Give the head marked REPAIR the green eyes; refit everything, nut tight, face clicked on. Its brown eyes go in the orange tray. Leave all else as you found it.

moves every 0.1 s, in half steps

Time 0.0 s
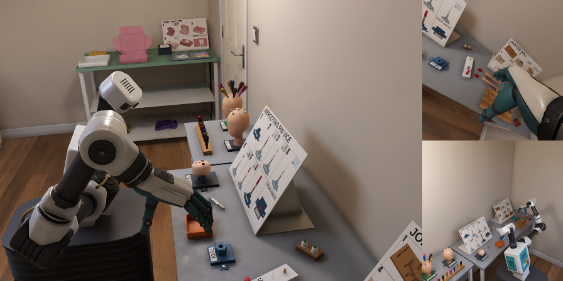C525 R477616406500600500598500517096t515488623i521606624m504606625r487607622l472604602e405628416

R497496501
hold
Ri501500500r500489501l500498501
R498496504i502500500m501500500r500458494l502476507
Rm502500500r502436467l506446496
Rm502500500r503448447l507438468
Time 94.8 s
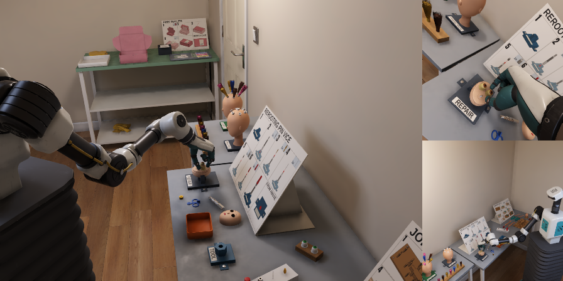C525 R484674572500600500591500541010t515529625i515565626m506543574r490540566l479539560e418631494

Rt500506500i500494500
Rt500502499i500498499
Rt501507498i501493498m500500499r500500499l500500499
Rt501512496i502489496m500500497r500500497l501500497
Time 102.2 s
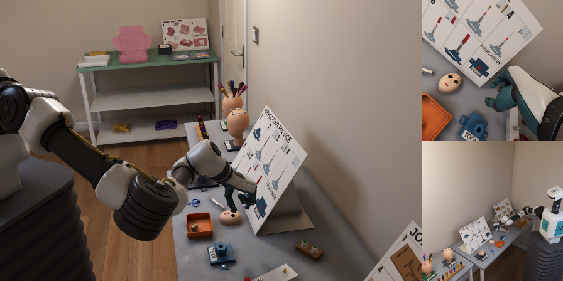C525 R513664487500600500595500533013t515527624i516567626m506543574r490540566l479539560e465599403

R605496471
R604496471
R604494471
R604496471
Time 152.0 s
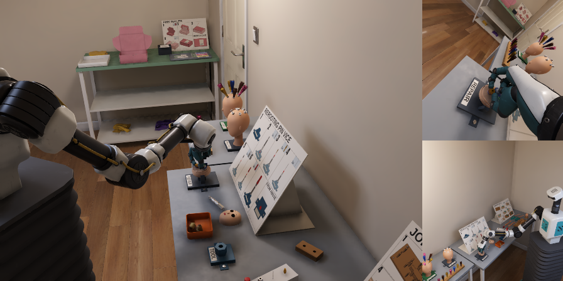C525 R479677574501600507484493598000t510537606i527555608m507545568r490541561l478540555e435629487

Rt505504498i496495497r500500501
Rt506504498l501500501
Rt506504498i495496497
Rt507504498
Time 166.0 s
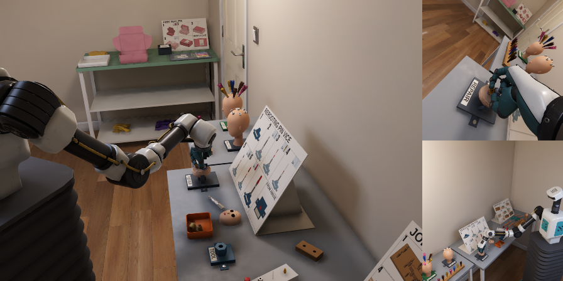C525 R479677575500600507484494599000t511536606i525557609m507545569r490541562l479540556e435629487

Rt508505497
Ri497494497
Rt506506497i499494497
Rt503499500i498500500
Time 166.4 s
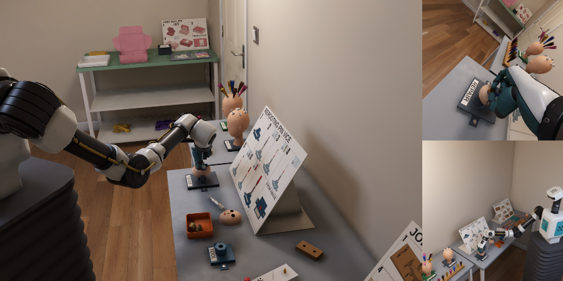C525 R479677574500600506484494599002t517534606i519558609m507545569r490541562l479540556e435629487

Rt503498499i499503499
Rt502497499i499505499
Rt499498499i501504499
Rt494499500i505501500
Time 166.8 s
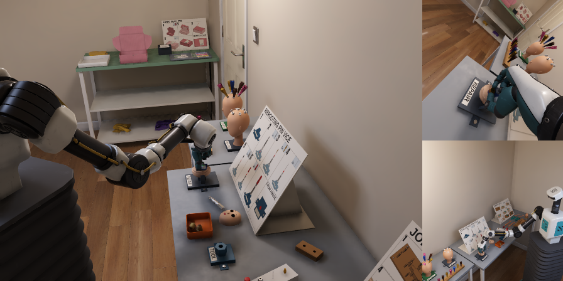C525 R479678574499600506484494599006t520532605i518562608m507545569r490541562l479540556e435629487

Rt489501500i509498500
Rt488503500i509496500
Rt493504500i506495500
Rt499505500i500494499
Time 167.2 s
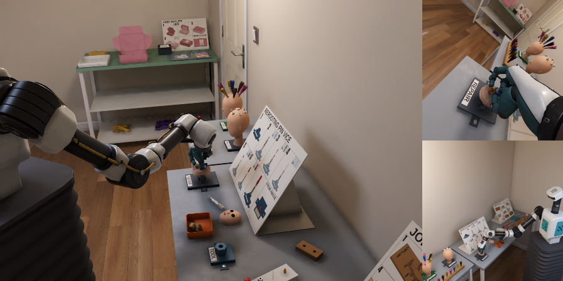C525 R479677574500600506484494599003t509534605i528559608m507545569r490541562l479540556e435629487

Rt504507499i497492498
Rt504508499i495492498
Rt504505499i496495498
Rt505504498
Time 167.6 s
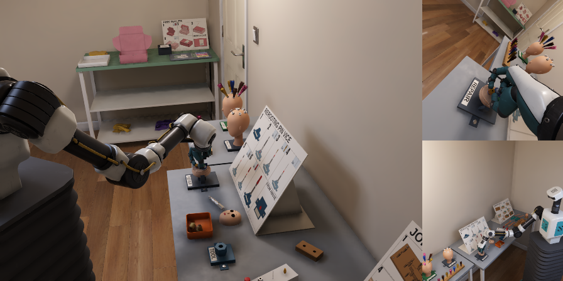C525 R479677574500600507484493599000t510537606i527555609m507545569r490541562l479540556e435629487

Rt506504498i496495497
Rt507504497i496495496
Rt507504497i496495496
Rt507505497i496495496
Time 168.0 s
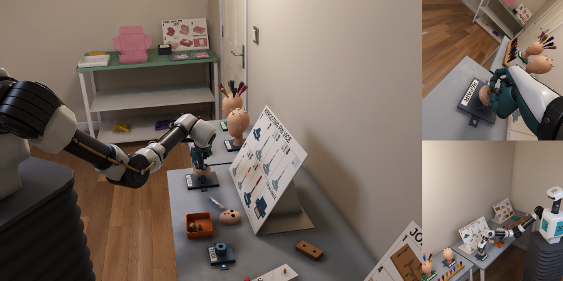C525 R479677574500600507484494599001t513535606i524557609m507545569r490541562l479540556e435629487

Rt506505497i496495497
Rt506506497
hold
Rt503499500i500502500
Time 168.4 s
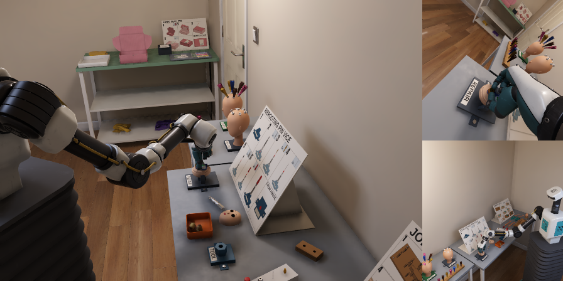C525 R479677574500600506484494599002t519534606i518558608m507545569r490541562l479540556e435629487

Rt502498500i499505500
Rt501497500
Rt496498500i503502500
Rt491500500i508499500
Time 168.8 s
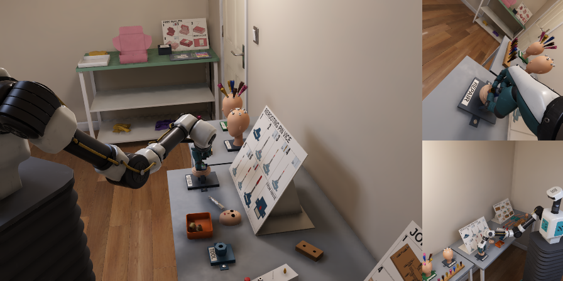C525 R479678574500600506484494599007t520531606i518563608m507545569r490541562l479540556e435629487

Rt488502500i511496500
Rt491503500
Rt496504499i502495499
Rt502506499i497493498
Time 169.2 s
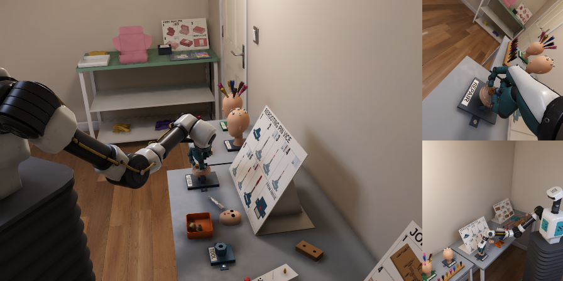C525 R479677574500600506484494599002t509534606i529558608m507545569r490541562l479540556e435629487

Rt504508498i495492497
Rt505506499
hold
Rt505504498i496495497
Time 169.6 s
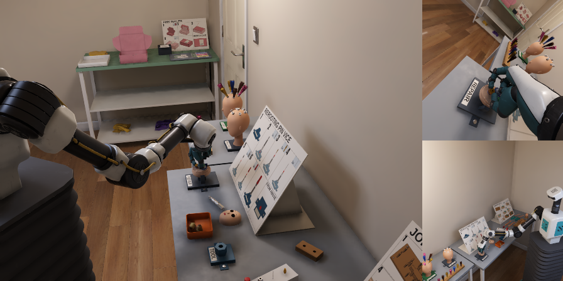C525 R479677574500600507484493599000t510537606i527556609m507545569r490541562l479540556e435629487

Rt506504498
Rt507504497i495495496
Rt507504497i495495497
Rt507505497
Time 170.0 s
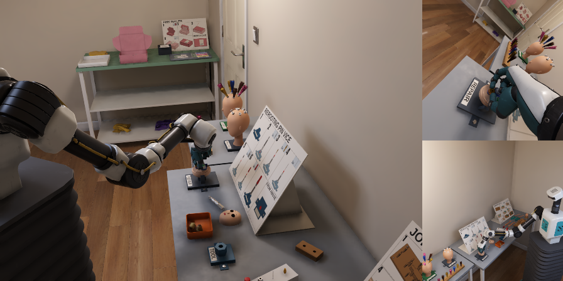C525 R479677574500600506484494599001t515535606i522558609m507545569r490541562l479540556e435629487

Ri497494497
Rt504506497i499494497
Rt502499500i499501500
Rt502498499i499504499
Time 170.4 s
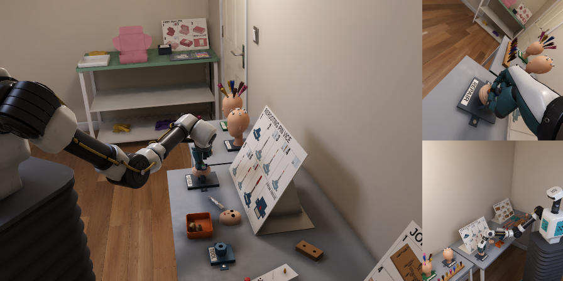C525 R479677574500600506484494599002t519534606i518558609m507545569r490541562l479540556e435629487

Rt502498499i500505499
Rt499498499i502503499
Rt493500500i506501500
Rt489501500i510497500
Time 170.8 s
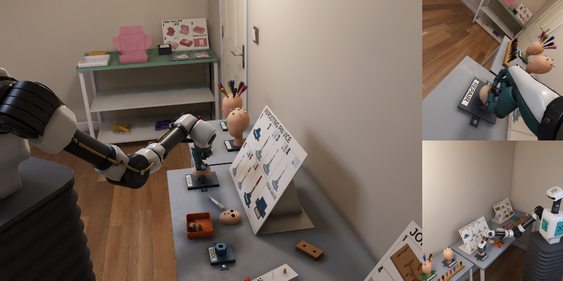C525 R479678574500600506484494599007t518531605i520562608m507545569r490541562l479540556e435629487

Rt489503501
Rt494503500i504495500
Rt500506499i499494499
Rt503507498i496492498
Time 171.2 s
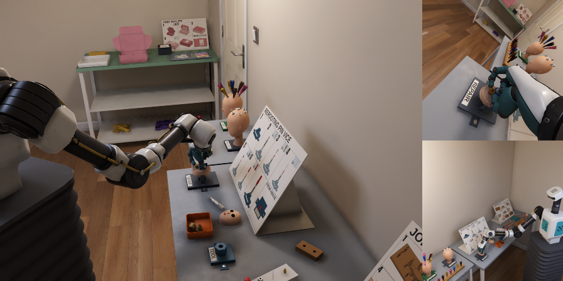C525 R479677574500600506484494599002t509534606i528558608m507545569r490541562l479540556e435629487

Rt505506499i496493498
hold
Rt505504498i496495497
Rt506504498
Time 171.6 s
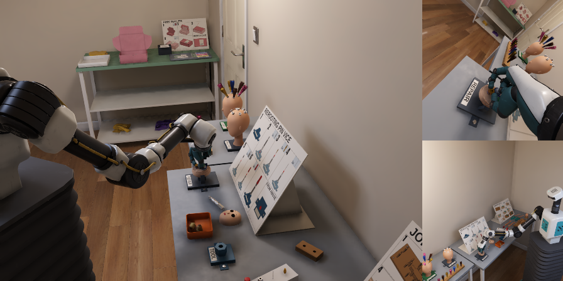C525 R479677574500600507484493599000t511536606i526556609m507545569r490541562l479540556e435629487

Rt506504498i495495497
Rt507504498
Rt508505497i496495497
Ri497495497
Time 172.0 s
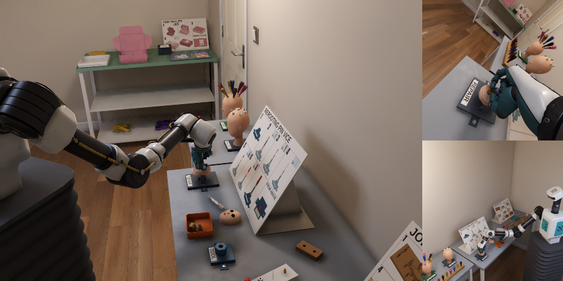C525 R479677575500600506484494599001t514535607i522558609m507545569r490541562l479540556e435629487

Rt506506497
Rt503500499i498500499
Rt502499499i499502499
Rt502497499i499505499
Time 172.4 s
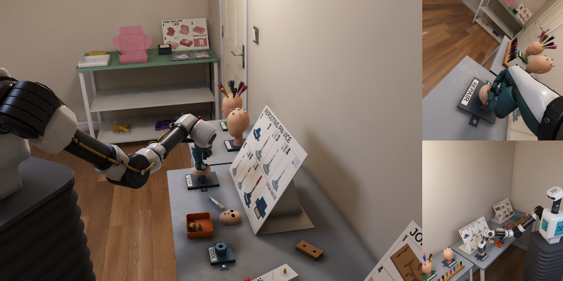C525 R479677574500600506484494599003t519534606i518559609m507545569r490541562l479540556e435629487

Rt500498500
Rt495499500i504502500
Rt490501500i509498500
Rt488502500i510496500
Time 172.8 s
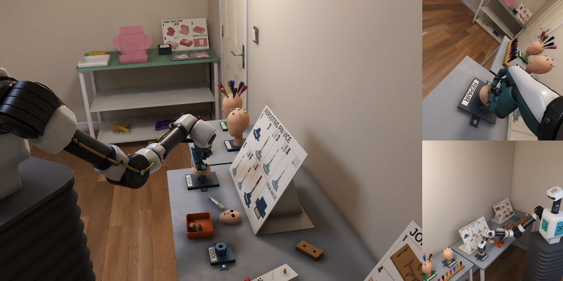C525 R479678574500600506484494599006t515532605i522562608m507545569r490541562l479540556e435629487

Rt492503500i507495500
Rt498504500i501494499
Rt503507499i497493498
Rt504508499i495492498
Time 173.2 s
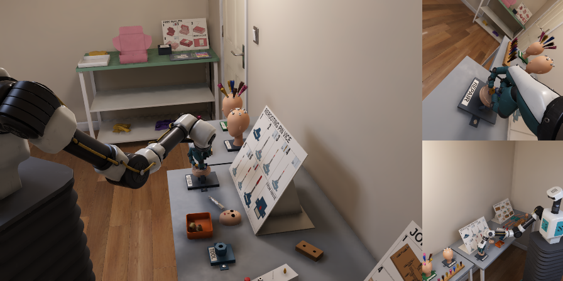C525 R479677574500600507484494599000t510536606i527556607m507545569r490541562l479540556e435629487

Rt504505499i496495498
Rt504504499
Rt505504498i496495497
Rt506504498i496495497
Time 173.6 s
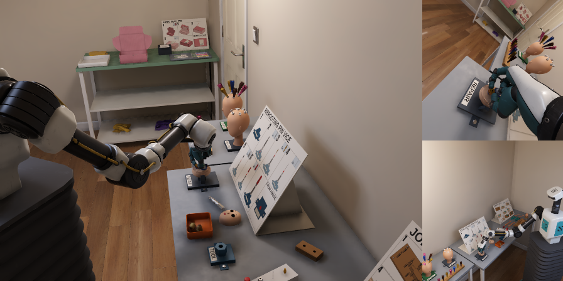C525 R479677574500600507484494599000t511536606i526556609m507545569r490541562l479540556e435629487

Rt507504497i496495496
Rt507505497i496495497
Rt507505497i496495497
Rt506506497
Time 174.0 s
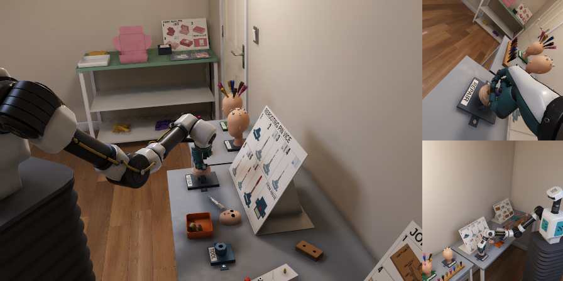C525 R479677574500600506484494599001t515535606i522558609m507545569r490541562l479540556e435629487

Rt505506497
Rt502504498i500496498
Rt502501499i500500499
Rt502498499i499504499
